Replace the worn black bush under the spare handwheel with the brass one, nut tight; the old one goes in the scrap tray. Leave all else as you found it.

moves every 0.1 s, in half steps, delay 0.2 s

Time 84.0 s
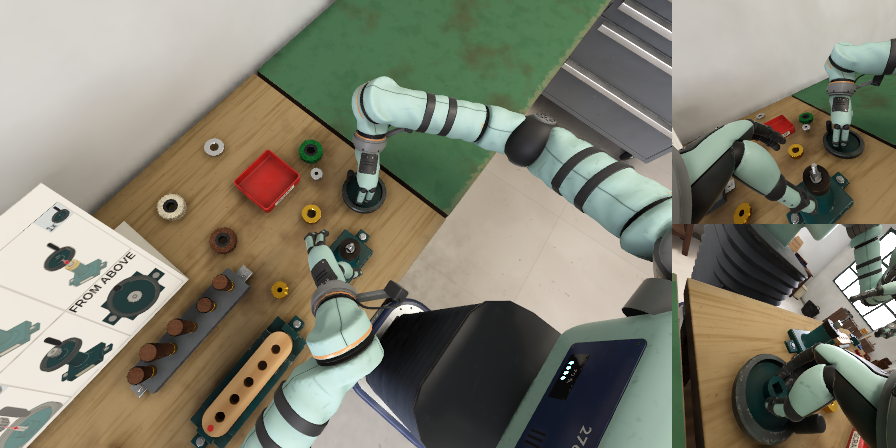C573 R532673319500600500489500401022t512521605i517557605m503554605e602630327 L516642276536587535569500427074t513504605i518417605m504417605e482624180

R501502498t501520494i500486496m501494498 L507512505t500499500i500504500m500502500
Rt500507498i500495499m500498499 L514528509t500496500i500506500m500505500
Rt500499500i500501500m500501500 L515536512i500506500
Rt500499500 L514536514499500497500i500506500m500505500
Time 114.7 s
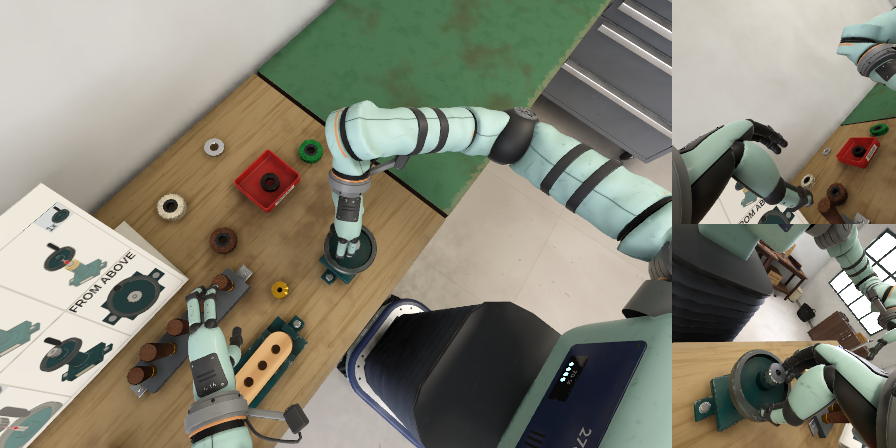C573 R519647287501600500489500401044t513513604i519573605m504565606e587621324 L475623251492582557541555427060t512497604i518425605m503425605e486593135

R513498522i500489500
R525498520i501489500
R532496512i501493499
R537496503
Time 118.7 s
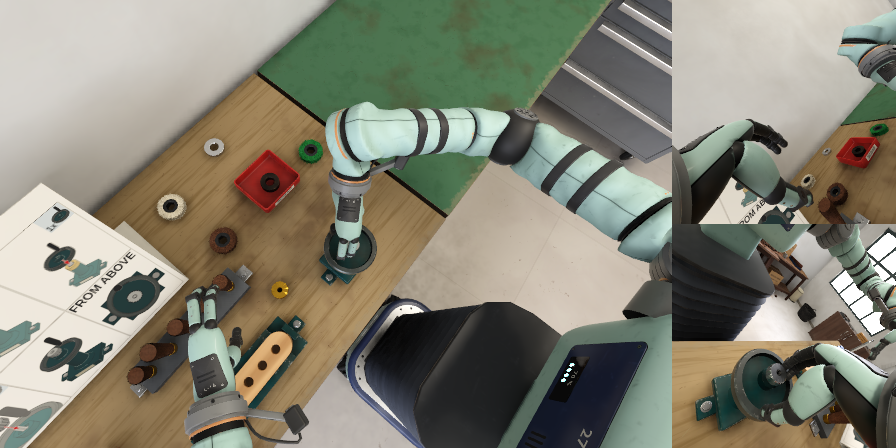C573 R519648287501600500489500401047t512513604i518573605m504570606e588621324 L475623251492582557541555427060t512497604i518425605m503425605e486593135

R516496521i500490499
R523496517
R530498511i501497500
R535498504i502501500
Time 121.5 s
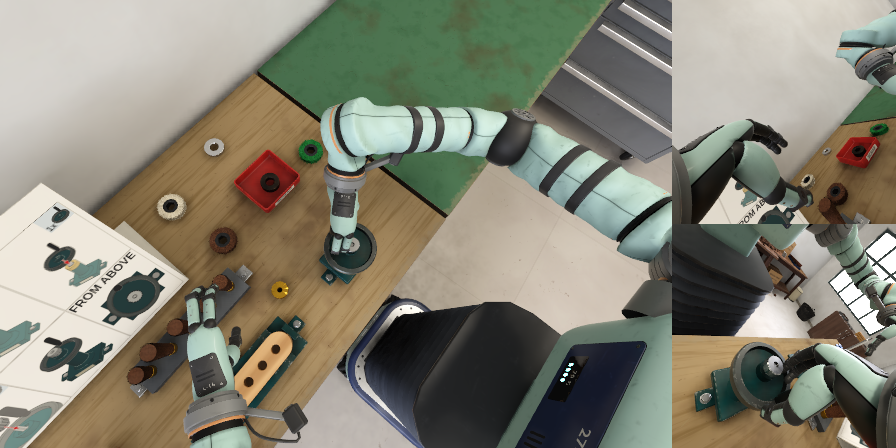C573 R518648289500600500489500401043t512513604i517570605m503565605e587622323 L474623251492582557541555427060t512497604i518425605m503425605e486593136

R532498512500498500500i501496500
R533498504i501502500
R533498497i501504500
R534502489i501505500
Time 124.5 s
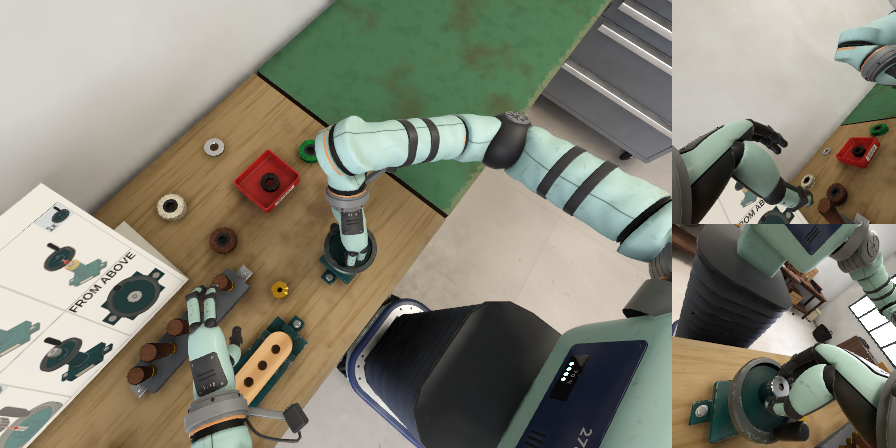C573 R522649282500600500513500401022t513522604i518557605m503556605e585621322 L475623251492582557541555427060t512497604i518425605m503425605e486593135

R502496501500504500500t504532486i499478491m501489495
R502496501500522500500t504533485i499478491m501489495
R502496501500544500500t504533485i498477491m500488495
R504496500499554502500t504533484
R503496499499554502500t506533484m500487495
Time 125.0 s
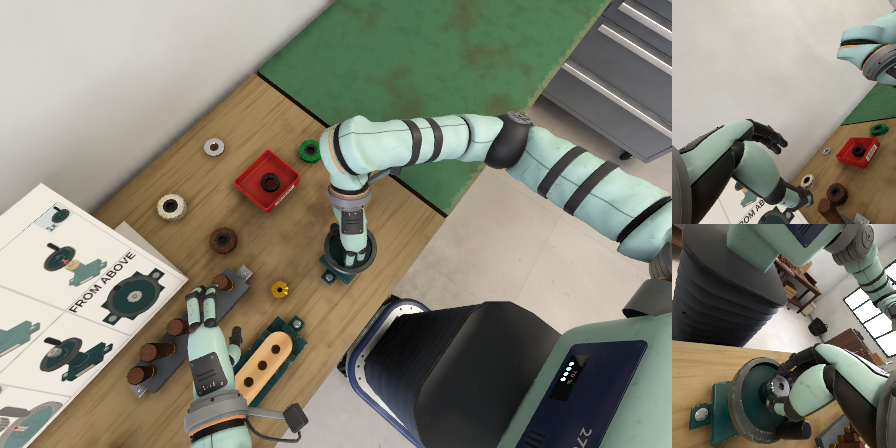C573 R522649282500600500501500400019t512524604i521555605m504555605e586622322 L475623251492582557541555427060t512497604i518425605m503425605e486593135

R503496499500554500500t509537481i492478490m501486494
R503496499500556500500t512539477i491476488m501485493
R503496499500556500500t513534483i491479490m501487494e529518507
R500496500500556500500t516532484i493479490
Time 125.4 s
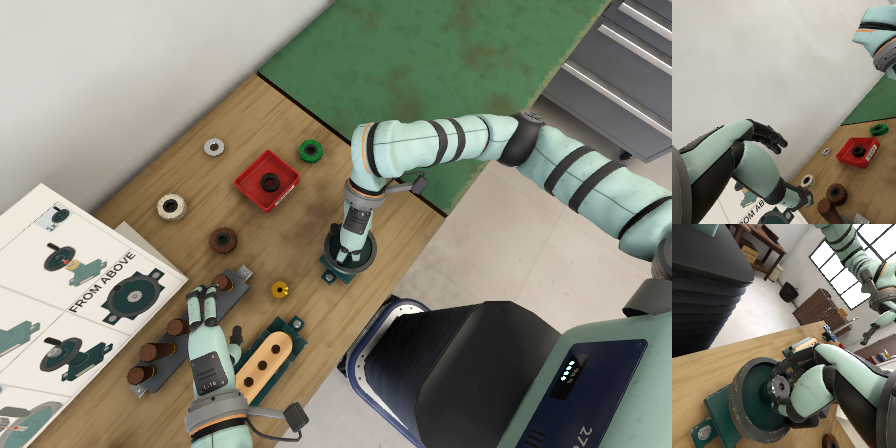C573 R522649282500600500460500408015t505525603i525552605m503554605e594626325 L475623251492582557541555427060t512497604i518425605m503425605e486593135

R500496500499554502500t519536481i495476488m502485493
R502496501501550503500t520539476i494474486m501484492
R502496501502532501500t521539476m501485493
R505496498500512500500m500488494
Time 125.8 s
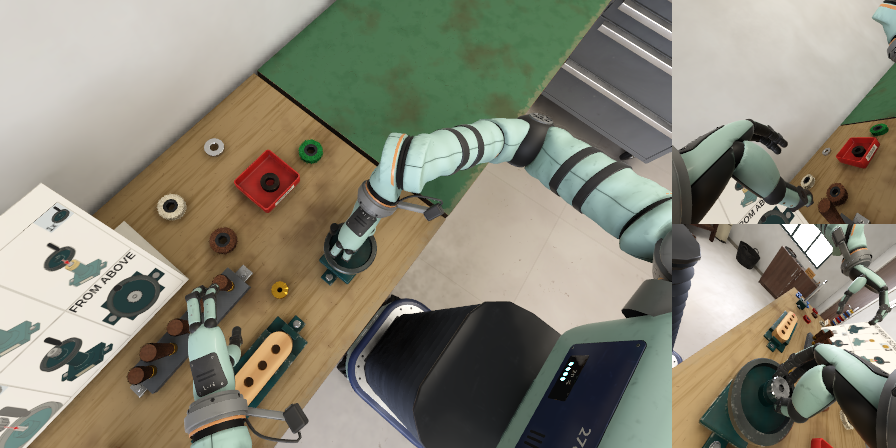C573 R522649282500600500427500432015t503526602i520554605m504553604e600629327 L475623251492582557541555427060t512497604i518425605m503425605e486593135

Rt521538476i498472485m501490495
hold
Rt517532484i497478490m500493497
Rt507511497i499492498m499497499
Rt500499500i499501500m499500500
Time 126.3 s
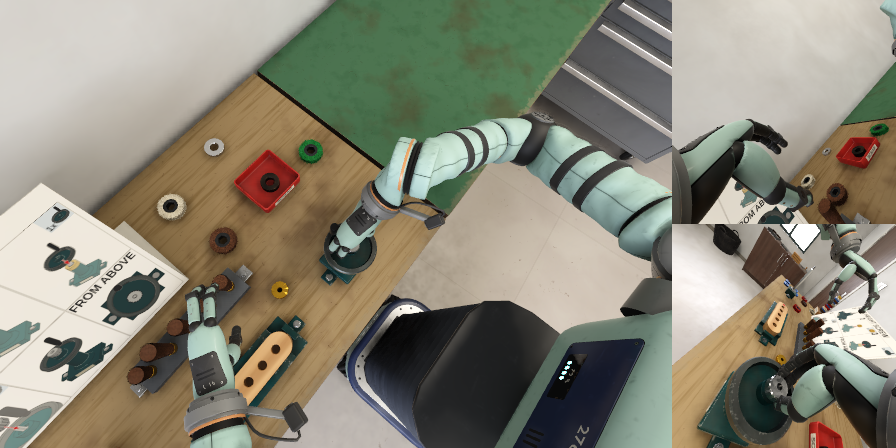C573 R521650282499600500421499439012t503527602i519554605m504550603e602629327 L475623251492582557541554427060t512497604i518425605m503425605e486593135

R508496495501500498500i497502500m500502500
Rt500499500i499501500m500502500
Rt501499500i500501500m500502500
R505498498500492500500t503494500i499505500m500505500
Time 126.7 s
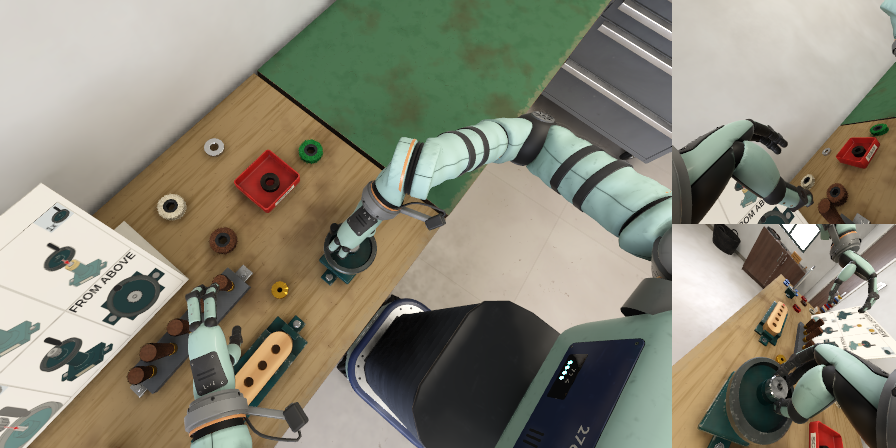C573 R522649282500600500420500440017t502525602i520556605m503552604e602629327 L475623251492582557541555427060t512497604i518425605m503425605e486593135

R505498498500462500500t508487501i499512499m501513500
R504498500500430500500t511486502i498510500m501515501e472494489
R504498501500416500500t508492502i499505500m501510501
R502496501500414500500t504498501i499500500m500502501
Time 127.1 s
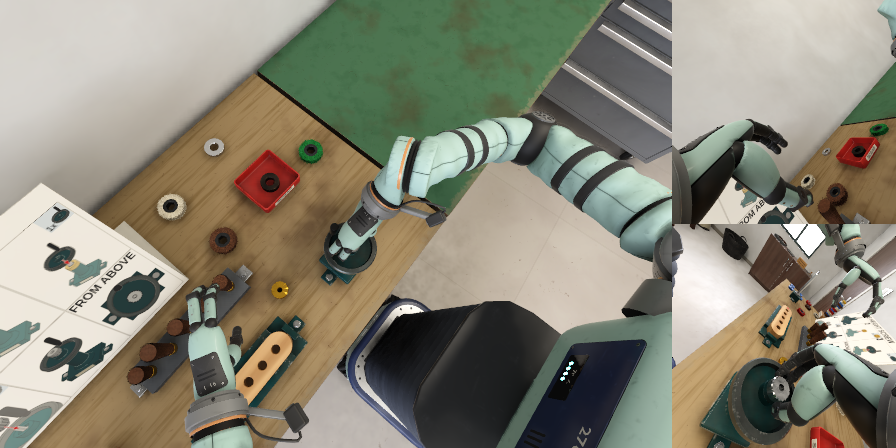C573 R522649282500600500428500431028t505519603i519561605m503558604e601628327 L475623251492582557541555427060t512497604i518425605m503425605e486593135

R502496501500414500500t501502500
R502496501500420500500
R503496499500452500500
R503496499502484501500
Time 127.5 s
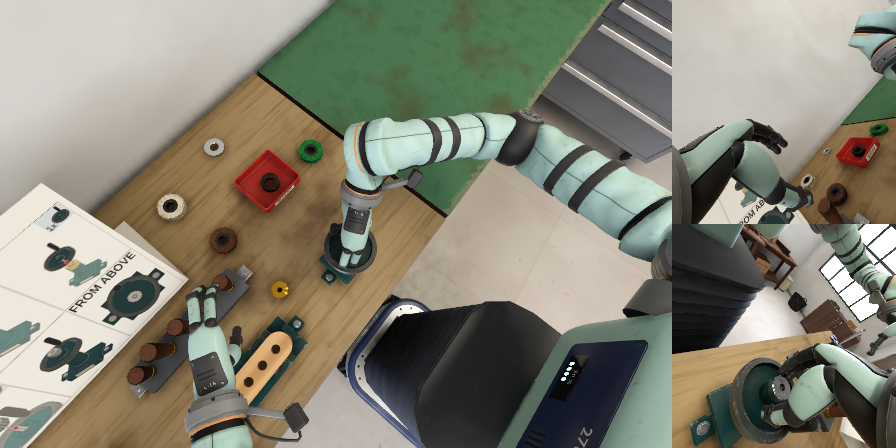C573 R522649282500600500484500401042t512512604i518566605m504567605e591624325 L475623251492582557541555427060t512497604i518425605m503425605e486593135

hold
hold
R504498501t500502500i500497500m500497500
R504498501499502497500t500505500i500495500m500495500e498508495
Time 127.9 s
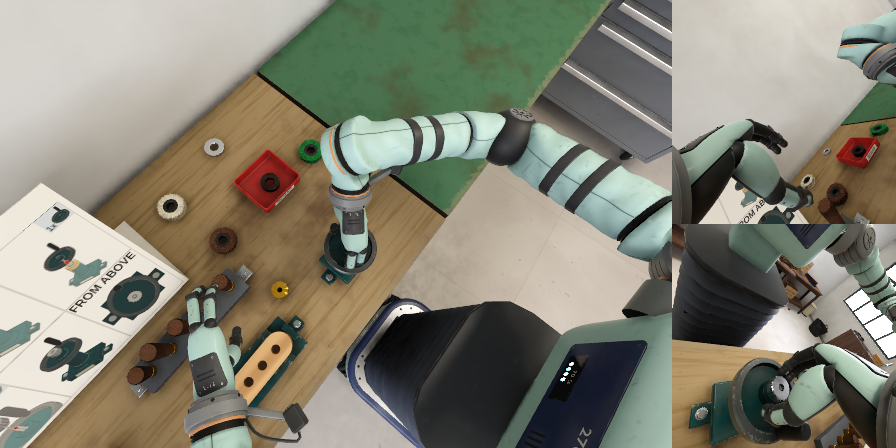C573 R522649282500600500506500400041t513513604i518566605m504566605e586621323 L475623251492582557541555427060t512497604i518425605m503425605e486593135

Rm500495500e498506495
R503498499500500500500t500504500i500496500m500495500
Rt500504500i500496500m500495500
Ri500496500m500495500
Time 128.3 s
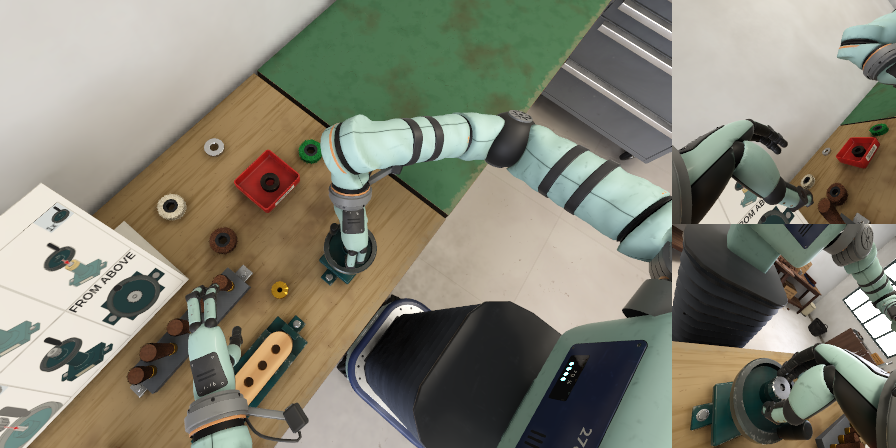C573 R522649282501600500506500400033t513516604i518562605m504562605e586622323 L475623251492582557541555427060t512497604i518425605m503425605e486593135

Rt500503500i500496500m500495500
Rt500503500i500496500m500497500
Rt500504500i500501500m500500499
Rt500499500i499500500m500499499
Rt500504499i500497499m500497499
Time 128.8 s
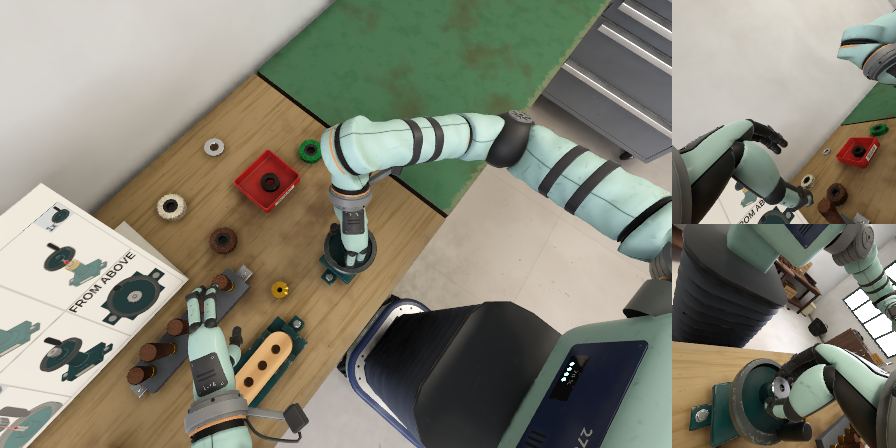C573 R522649282500600500506500400024t513521604i518557605m504557606e586622322 L475623251492582557541555427060t512497604i518425605m503425605e486593135

Rt501509498i500492498m500494499
Rt501512497i500491498m500494498
Rt502520494i499486496m500491497
R504498501500504500500t503530487i499480492m501488495
R504498501500520500500t503531487i499480492
R502496501500538500500t503531486i499479492m501487495
R502496501500546500500t504533484i498478491m500486494
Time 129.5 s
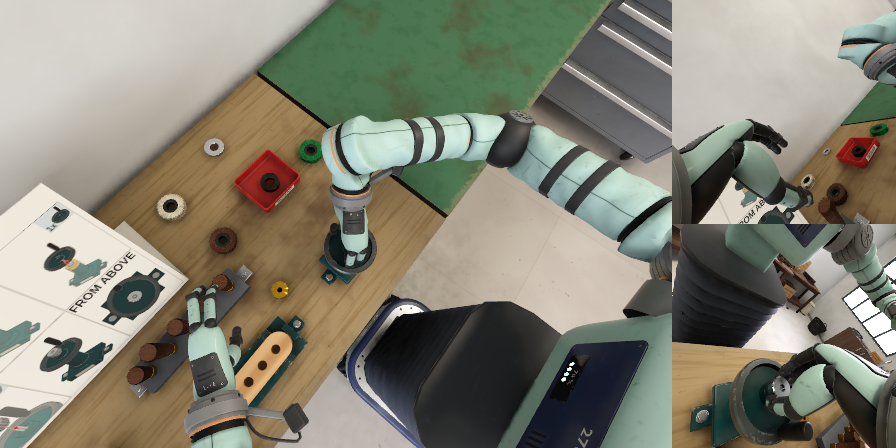C573 R522649282501600500502500400020t513523604i518555605m503555605e587622323 L475623251492582557541555427060t512497604i518425605m503425605e486593135

R502498501500548500500t507536481i497476489m500484493
R502496501500548500500t510540478i497474488m500482492
R500496500499548502500t512539477
R497496501501550503500t515540477m501481491
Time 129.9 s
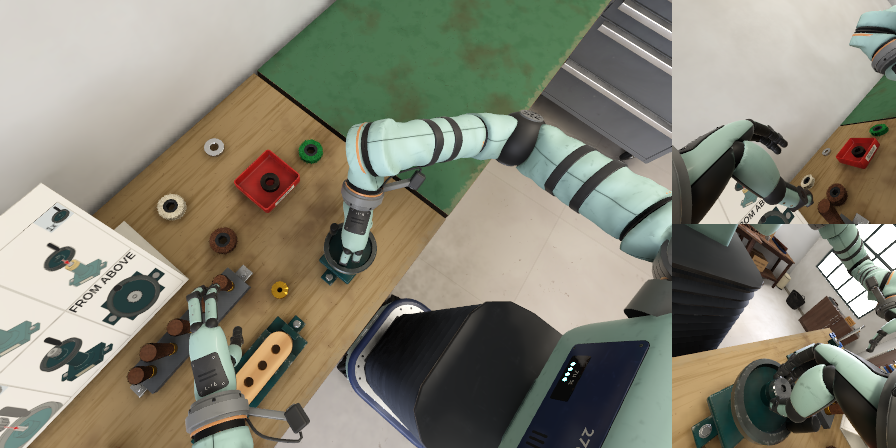C573 R523649282501600500469500405018t507524603i520553604m504556605e593625325 L475623251492582557541555427060t512497604i518425605m503425605e486593135

R497496503502550501500e522512504
R496496505500550500500
R497498503500546500500t520540476
R500496504502530501500
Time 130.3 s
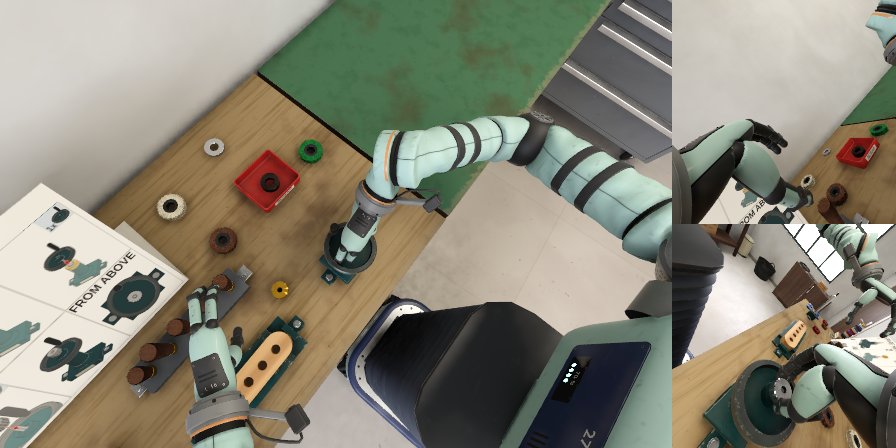C573 R523649281501600500438500422018t502524603i518553605m507556605e599627327 L475623251492582557541555427060t512497604i518425605m503425605e486593135

Rt523540476m497481491
hold
Rt524540475i498475487
Rt519534484i498480491m501487494
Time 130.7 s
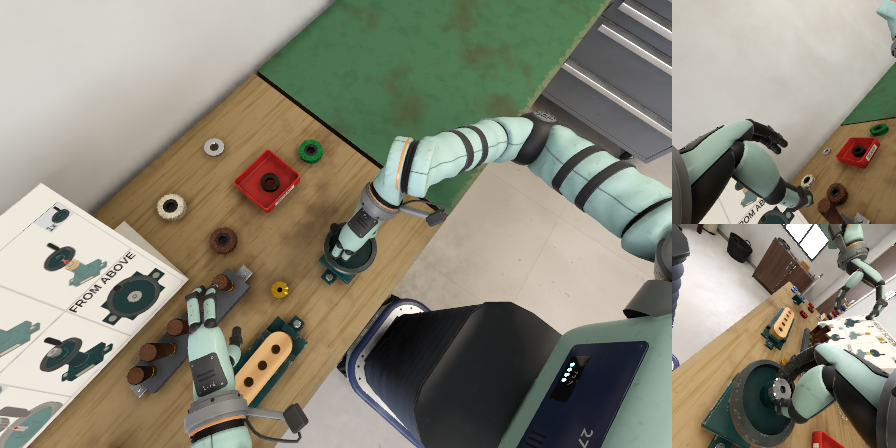C573 R522649281501600500426500433016t501525602i518553605m504554605e601628327 L475623251492582557541555427060t512497604i518425605m503425605e486593135

R500496504500504500500t508512498i499493498m501496499
Rt500499500i499500500m501501500
Rt499498500i502500500m500502500
Rt499498500i501500500m500503500
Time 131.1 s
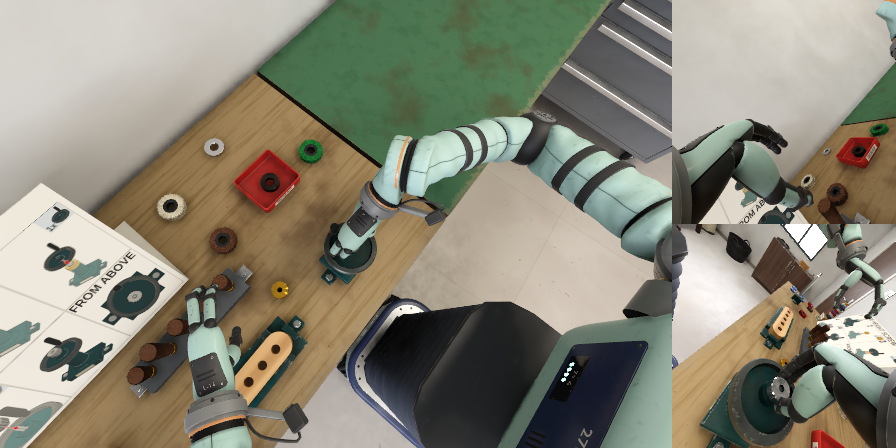C573 R522649282501600499425500434018t502524603i517555605m504554605e601628327 L475623251492582557541555427060t512497604i518425605m503425605e486593135

Rt499498500i500501500m500503500
R504496500t502493500i500504499m500505500
R504484500t506489501i499511499m500510500
R502468501t508486501i499518499m500514500
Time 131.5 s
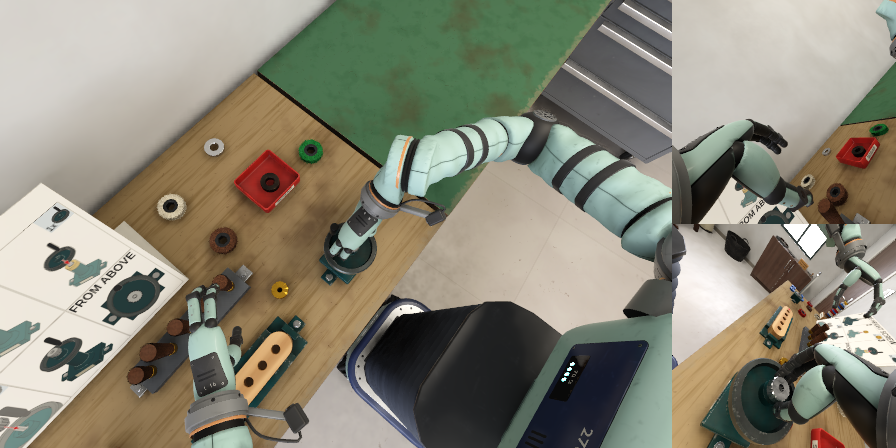C573 R522649282501600500425500434023t501522603i519557606m504558605e601628328 L475623251492582557541555427060t512497604i518425605m503425605e486593135

R504448501t508484501i499518500m500517500
R507434505499502504500t506483501i500517501m500518500
R517438523496510511500t504485501i500511501m500515500
R531454544491518518500t502490500i500507500m500508500e559506520
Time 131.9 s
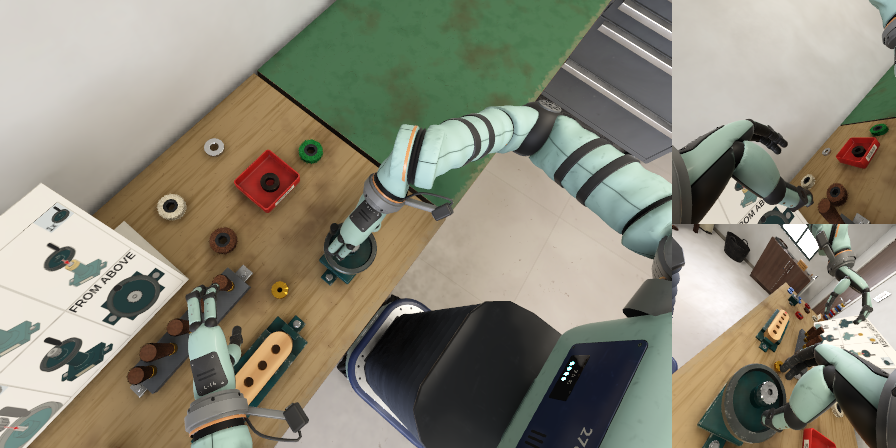C573 R523641282500600500424500435057t510506604i518576605m504574606e600623329 L475623251492582557541555427060t512497604i518425605m503425605e486593135

R537472555488524521500e579524512
R538482557490526522500e585530506
R538486557490524522500
R537488555489524524500
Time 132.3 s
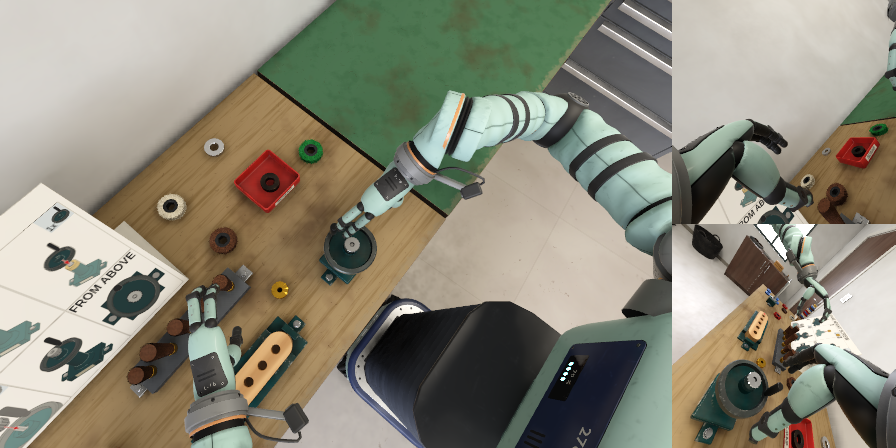C573 R528633292486599494417485447080t512493604i518586605m504585606e611622333 L475623251492582557541555427060t512497604i518425605m503425605e486593135

R535488554489524524500
R537490555490524522500
R538490553490524522500
R535488549490524522500e562534470
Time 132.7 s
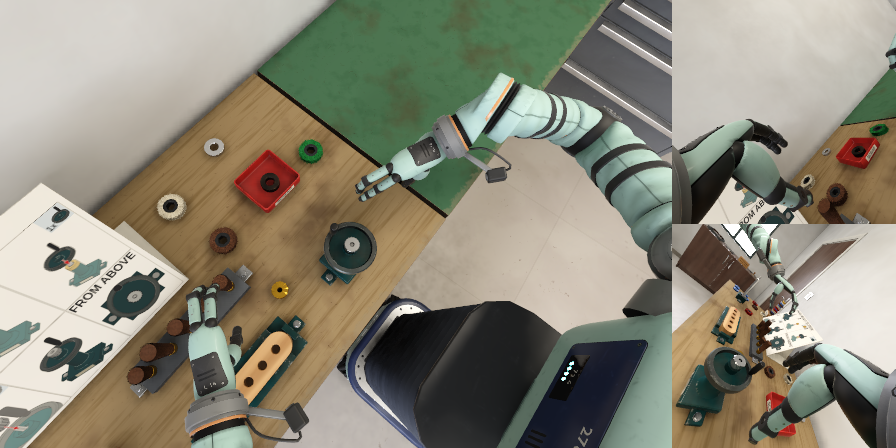C573 R535630304467594490413466464080t512493604i518586605m504585606e630629332 L475623251492582557541555427060t512497604i518425605m503425605e486593135

R528490540492520516500e545532472
R519494529494514511500
R510496514497506507500
hold
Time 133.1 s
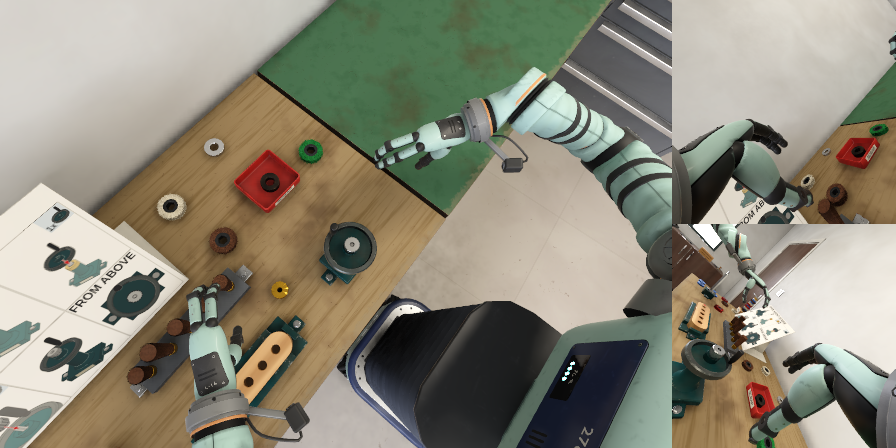C573 R541628314453588490414452481080t512493604i518586605m504585606e644635327 L475623251492582557541555427060t512497604i518425605m503425605e486593135

hold
hold
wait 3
R501498496
hold
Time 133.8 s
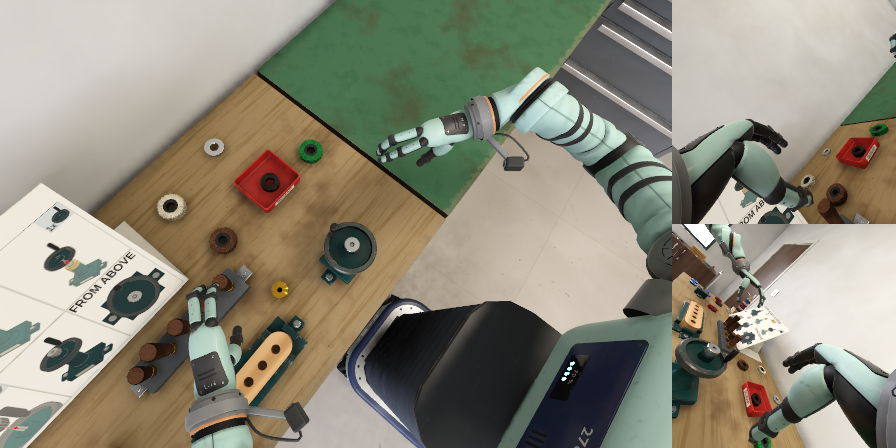C573 R542628315451587490415450483080t512493604i518586605m504585606e647636325 L475623251492582557541555427060t512497604i518425605m503425605e486593135

hold
hold
hold
hold
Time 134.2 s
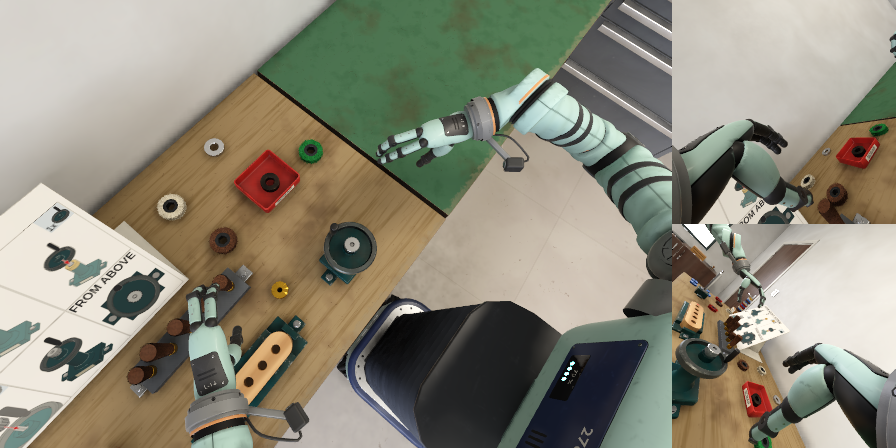C573 R542628314451587490415450483080t512493604i518586605m504585606e646636325 L475623251492582557541555427060t512497604i518425605m503425605e486593135

hold
hold
hold
hold
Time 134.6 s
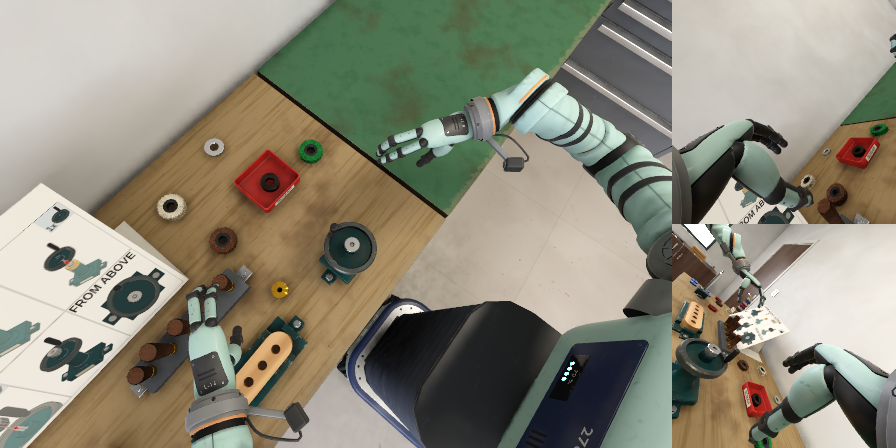C573 R542628314451587490415450483080t512493604i518586605m504585606e646636325 L475623251492582557541555427060t512497604i518425605m503425605e486593135

hold
hold
hold
hold
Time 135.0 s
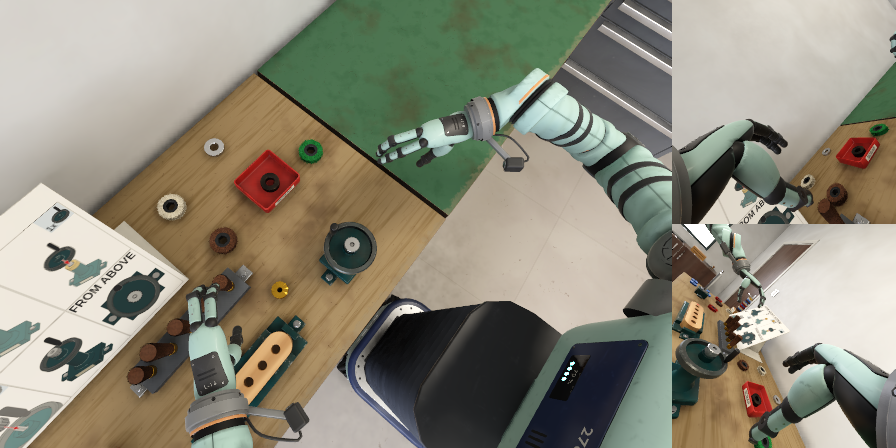C573 R542628314451587490415450483080t512493604i518586605m504585606e646636325 L475623251492582557541555427060t512497604i518425605m503425605e486593135

done
